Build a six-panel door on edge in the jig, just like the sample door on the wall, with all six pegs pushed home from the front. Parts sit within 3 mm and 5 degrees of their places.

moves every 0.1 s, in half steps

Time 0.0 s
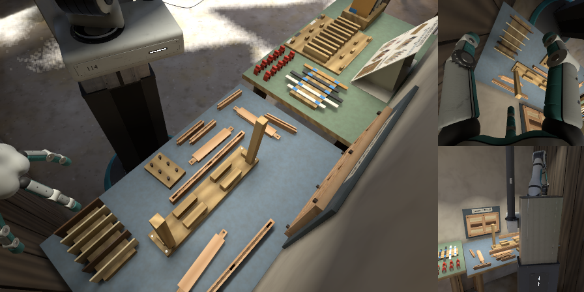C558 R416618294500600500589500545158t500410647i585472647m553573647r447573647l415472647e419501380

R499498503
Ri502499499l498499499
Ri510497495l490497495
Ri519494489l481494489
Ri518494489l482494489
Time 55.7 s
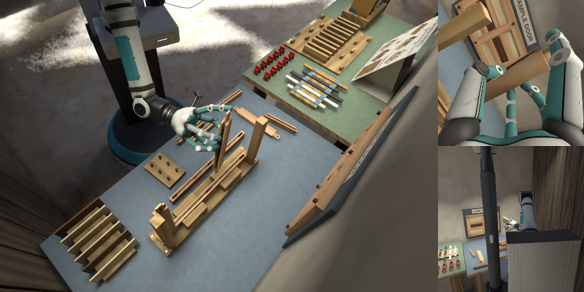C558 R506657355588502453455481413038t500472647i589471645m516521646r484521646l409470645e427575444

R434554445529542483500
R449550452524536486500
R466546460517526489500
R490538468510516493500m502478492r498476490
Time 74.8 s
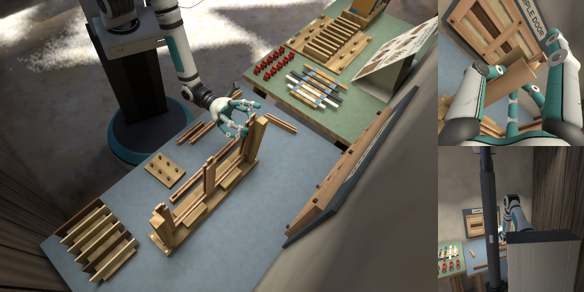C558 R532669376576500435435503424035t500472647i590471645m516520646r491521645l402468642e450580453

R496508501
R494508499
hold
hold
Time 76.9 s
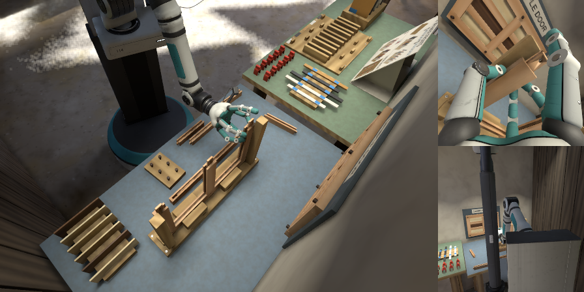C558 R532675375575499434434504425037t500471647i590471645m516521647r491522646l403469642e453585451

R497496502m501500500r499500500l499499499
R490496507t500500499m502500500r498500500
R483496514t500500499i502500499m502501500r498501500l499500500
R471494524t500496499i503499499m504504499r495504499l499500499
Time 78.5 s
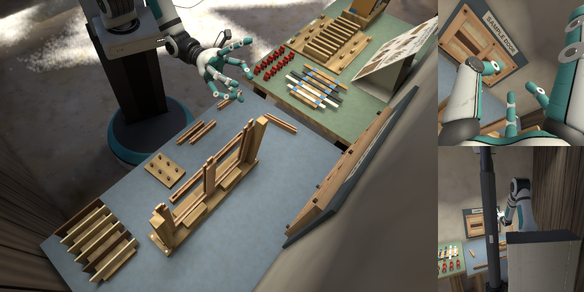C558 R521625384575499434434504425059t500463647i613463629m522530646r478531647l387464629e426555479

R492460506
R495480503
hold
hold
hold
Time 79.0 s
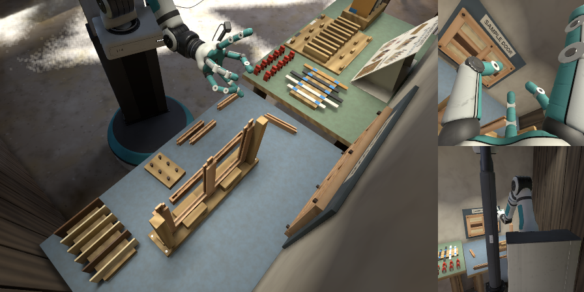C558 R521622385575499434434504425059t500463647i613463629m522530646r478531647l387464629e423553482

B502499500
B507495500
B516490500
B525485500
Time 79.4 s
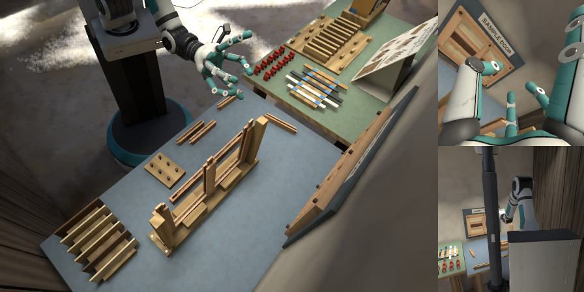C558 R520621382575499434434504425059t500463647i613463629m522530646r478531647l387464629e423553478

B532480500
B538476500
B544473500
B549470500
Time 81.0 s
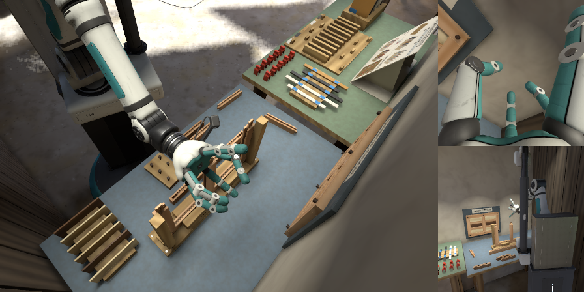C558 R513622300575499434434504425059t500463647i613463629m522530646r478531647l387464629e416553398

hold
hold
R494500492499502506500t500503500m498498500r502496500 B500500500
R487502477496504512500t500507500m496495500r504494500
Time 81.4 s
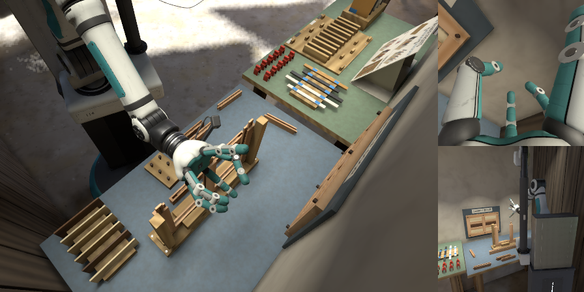C558 R513622299575501433433502425056t500464647i613463629m522529646r479529647l387464629e416553398

R474502462492508524500t500510500m494492500r504494500
R460504452491512537500t500505500m497496500r504495500
R445508443490514550500t500505500m497496500r504495500
R432512437489512558500t500502499m499498499r502498499
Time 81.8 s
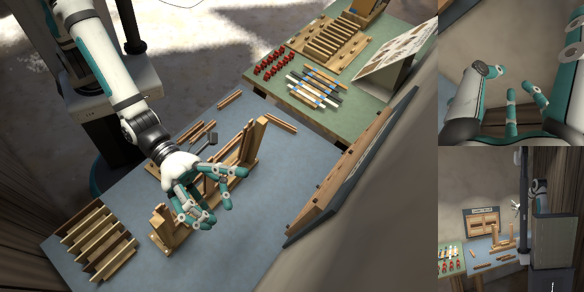C558 R504624288566517427431476432040t500472647i613463629m517523647r484523647l387464629e413553398

R423512439492510563500t500509496i497501503m495494497r505494496l502500502
R417514445495508564500t500501500i501500500m499498500r501499500l500499500
R409510455497504564500t500502499i499500501m498498499r502497499l501500500
R409508465501500562500t500506498i496501503m497495498r504494498l503501502
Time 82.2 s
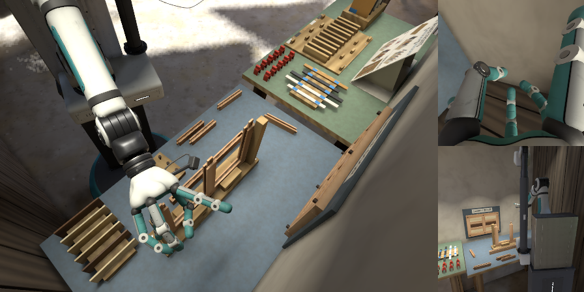C558 R485628277549542424448444435033t500476645i611464631m515520645r486520646l389464631e409552400

R431502479504498545500t500498501i500500499m501501501r499500501l499500499
R454498490503498527500t500502500i502500498m499498500r501498500l498500498
R466498492503498519500t500495503i507498493m502503502r497504502
R468498495504498517500l496499496
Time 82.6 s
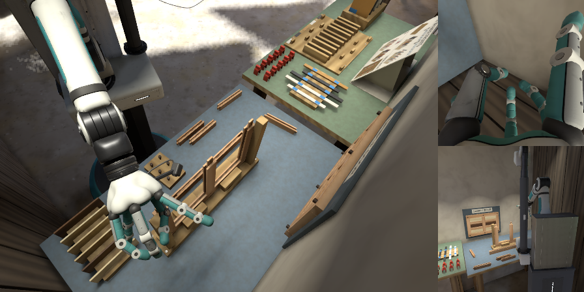C558 R476629275540554426462436433031t500476646i609465633m515520646r486519646l392465634e406551401

R469498497503496515500l496499496
R469498497503496515500i504498496l496499497
R471498496503496515500t500499500
R456498498507494524500
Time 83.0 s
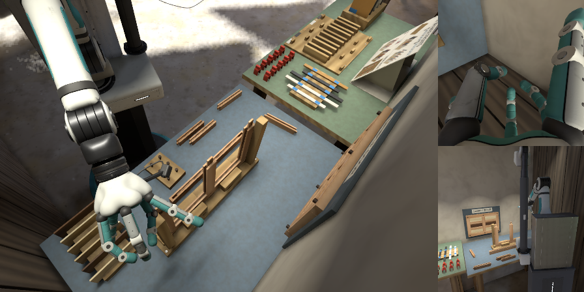C558 R470630274536560428472434431035t500474647i610464631m515521646r485520646l390464632e405551402

R425496502511486541500i504499497l497499497
R405498509516480549500
R404508514519476550500i502500498
R414530515520476544500
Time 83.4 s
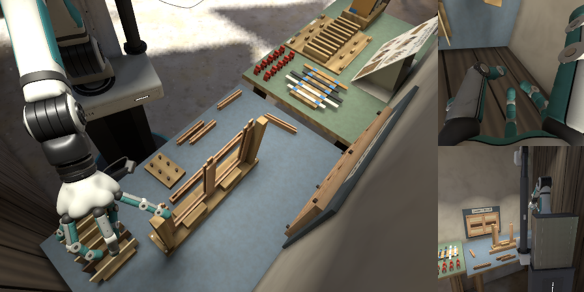C558 R454631276524576439502437422036t500474647i613463629m515521646r485521646l387464629e403550404

R426552511520478537500
R435574510520478530500
R441590508519480525500
R443596512518480524500
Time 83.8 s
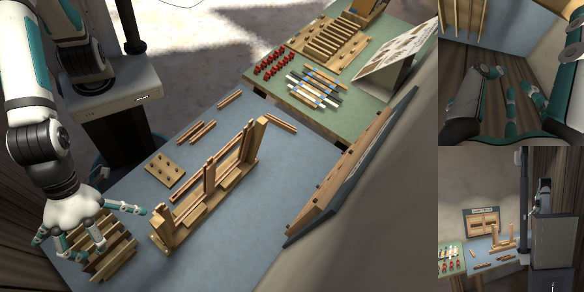C558 R438648279513589456531454417036t500474647i613464629m515521646r485521646l387464629e403552398

R443596516519480521500
R442592522519478518500
R442592525519478518500
R442592529521476517500
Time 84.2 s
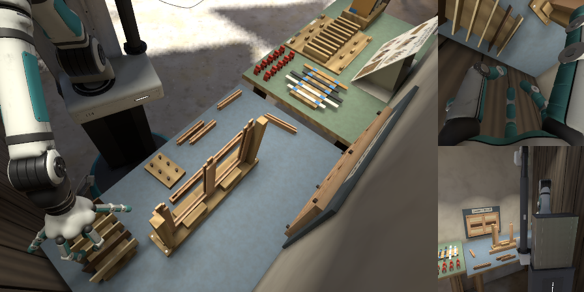C558 R426669284506595471550472418036t500474647i613464629m515521646r485521646l387464629e404555388

R443590533522476514500
R443586541522476512500
R445584547524476510500
R447580547523476509500
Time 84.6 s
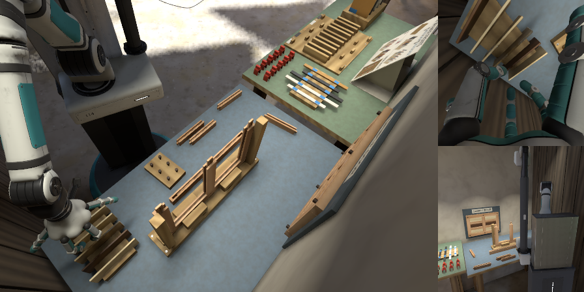C558 R414688293502599489566490426036t500474647i613464629m515521646r485521646l387464629e403559378

R454570543519478507500
R463554539517482503500
R476536528511488502500
R485520517507494503500
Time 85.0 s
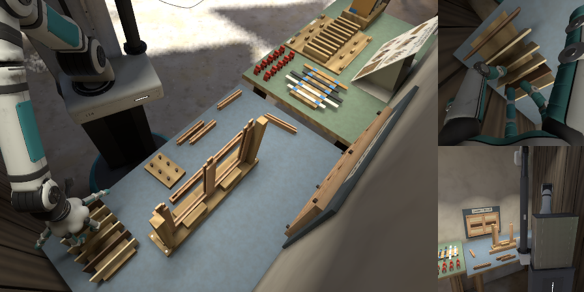C558 R408698300501600499574498433036t500474647i613464629m515521646r485521646l387464629e401562372

hold
hold
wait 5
R501500502
hold
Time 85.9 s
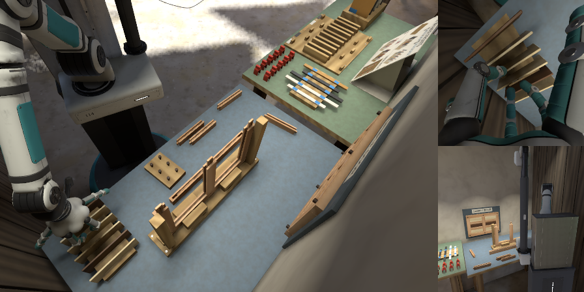C558 R407699301500600500575500434036t500474647i613464629m515521646r485521646l387464629e401563371

hold
hold
R498514501t500503500m498498500r502498500
R498530501t500505500m497497500r503496500
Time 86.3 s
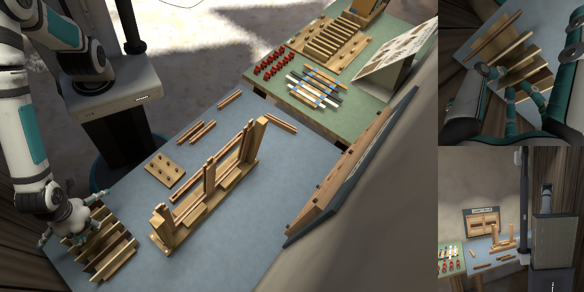C558 R407701301500600500575500434033t500475647i613464629m515520646r486520647l387464629e401563370

R500544500502500499500t500505500m497496500
R499548498t500505500m497496500r503496500
R498546501t500505500m497496500r503496500
R498540501t500505500m497496500r503496500
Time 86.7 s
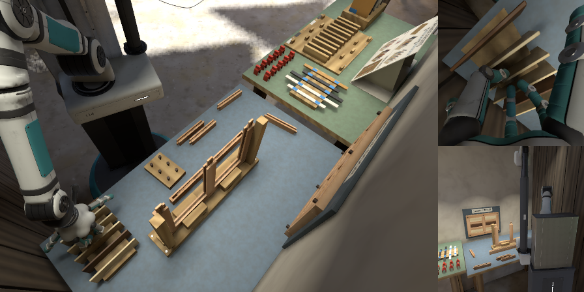C558 R407710300500600501575500434023t500481647i613464629m512516647r489516647l387464629e402568363

R499528503t500505500m497496500r503496500
R499518503t500505500m497496500r503496500
R499508503t500505500m497496500r503496500
R498502501t500505500m497496500r503495500
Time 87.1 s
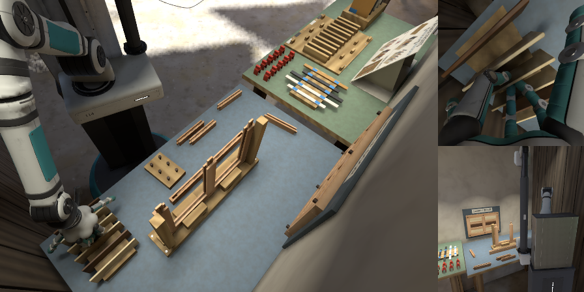C558 R407715301500600501575500434010t500488647i613464629m508511647r492511647l387464629e402570361

Rt500505500m497495500r503495500
Rt500505500m497495500r504495500
Rt500500499m496495499r501499499
R500498500t500506496i499500501m496496496r504495496l501500501
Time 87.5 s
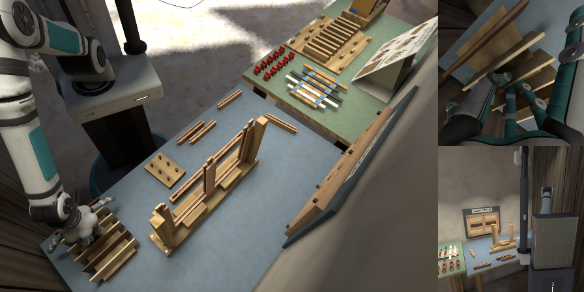C558 R407715301500600500575500434006t500489648i613464629m507509648r493509648l387464629e402570361

R500488500t500511493i494501505m494493494r506491493l505501505
R498470501t500516491i494502505m493491492r509489492l506502505
R498444501i494502505l506502505
R499428503t500514492i494502505r508489492l506502505
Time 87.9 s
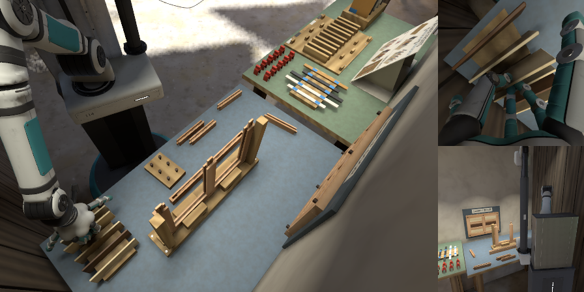C558 R407707300500600500575500434004t500491647i607465634m506509647r494508647l393465634e402567364

R499426503t500513492i494502505m493490493l506502505
R498438501i494502504l506502505
R498464501i494502504l506502504
R498486501i494502504
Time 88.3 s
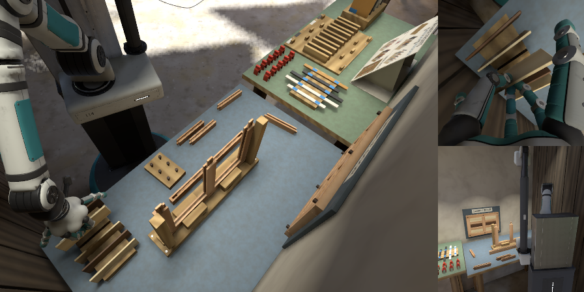C558 R407697301500600500575500434004t500491647i600468639m506509647r494508647l400468640e401562372

R498498501i493502504
Ri493502504l504501502
R501498502i494502503r507488492l505501503
R508490502i494502503l505502503
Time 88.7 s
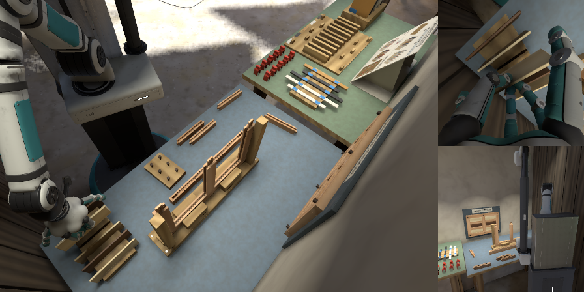C558 R407697300500600500575500434004t500491647i593470643m506509647r494508647l404469642e401562372

R518480502
R536466503
R551452504
R566440509
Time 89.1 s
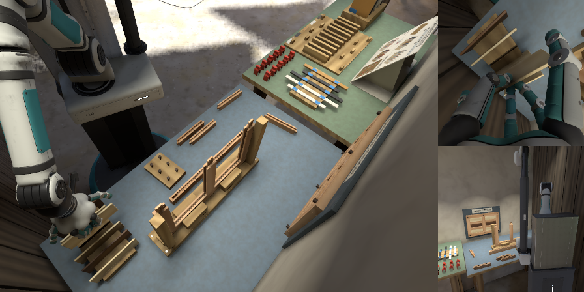C558 R415690301500600500575500434004t500491647i589471645m506509647r494508647l407470644e403560376

R572432514
R575426519
R574426525
R572428529l502500500
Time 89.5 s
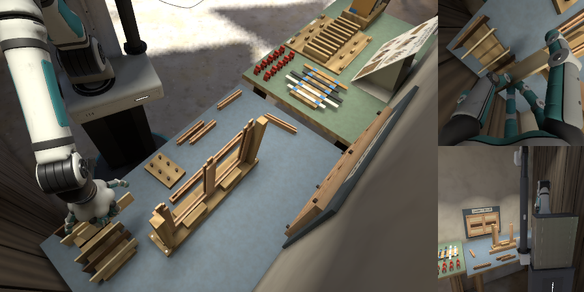C558 R433674305500600500575500434004t500491647i589471645m506509647r494508647l407470644e407556385

R571428530
R571426527l502500501
R570424525499500498500l502501501
R569422521
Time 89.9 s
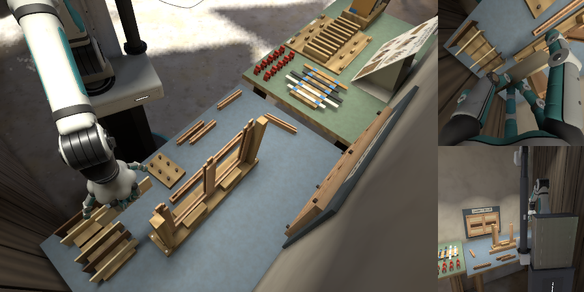C558 R448658310500600499575500434004t500491647i589471645m506509647r494508647l410471645e408553394

R568422519
R567420520
R566424523
R570436525
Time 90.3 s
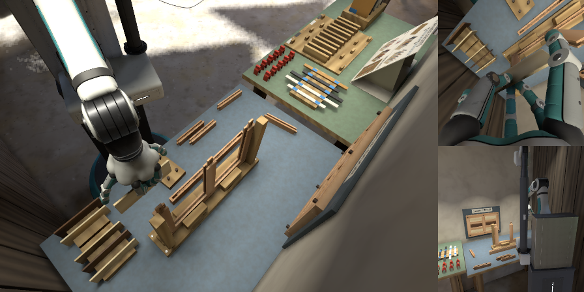C558 R461643314500600499575499434004t500491647i589471645m506509647r494508647l411471645e410552398

R577452528
R579472529
R578490527499500498500
R563506523
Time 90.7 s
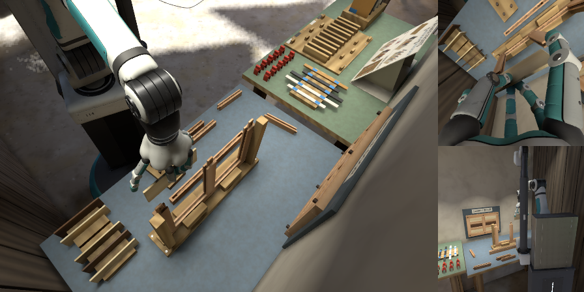C558 R479637320500600499575499433004t500491647i589471645m506509647r494508647l411471645e415553397

R546514518
R524514510
R508510504
R499506503
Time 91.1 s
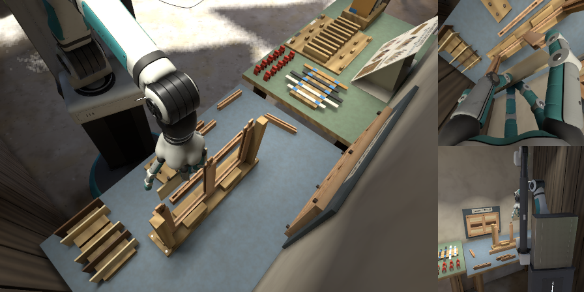C558 R486640322500600499575499433004t500491647i589471645m506509647r494508647l411471645e418554396

hold
Rr506487491
hold
hold
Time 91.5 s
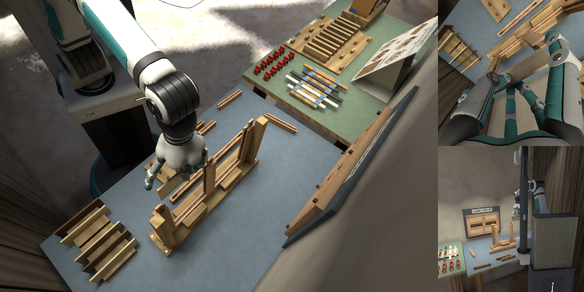C558 R486640322501600499575499434004t500491647i589471645m506509647r493508647l411471645e418554396

hold
hold
R496496501
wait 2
R496498501
hold
R496500501
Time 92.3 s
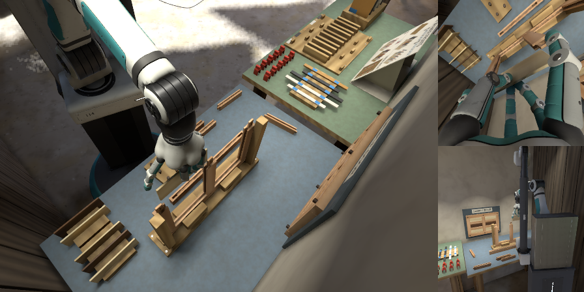C558 R485640322501600499575499434004t500491647i589471645m506509647r493508647l411471645e418554396

R497516499499498503500
R498532501498496504500
R497538502499498503500
R497534502
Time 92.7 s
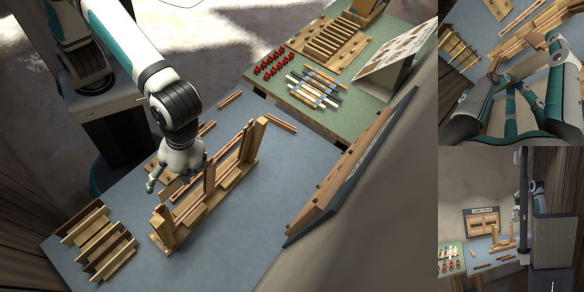C558 R485646322499600498576500435004t500491647i589471645m506509647r493508647l411471645e419555395

R499526498
R502518496
R499512498
R496510501
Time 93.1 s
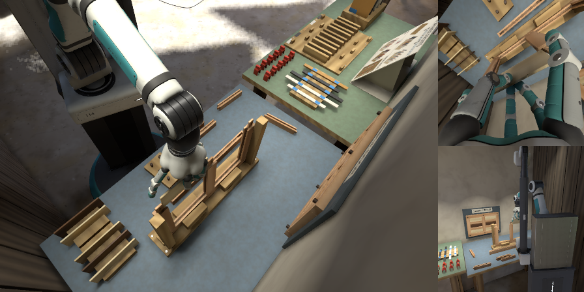C558 R486651321498600498576500435004t500491647i589471645m506509647r493508647l411471645e421556393

hold
R497500502
hold
hold
hold
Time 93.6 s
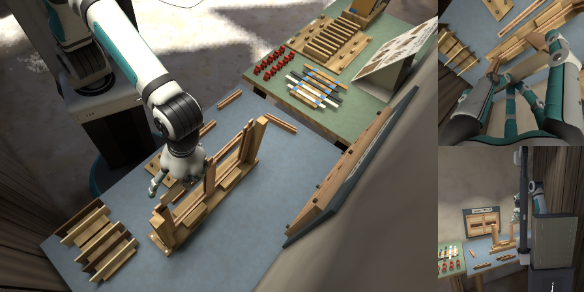C558 R486652322499600498576500435004t500491647i589471645m506508647r493508647l411471645e421556393

R497516499
R497540499
R496566501
R497582502
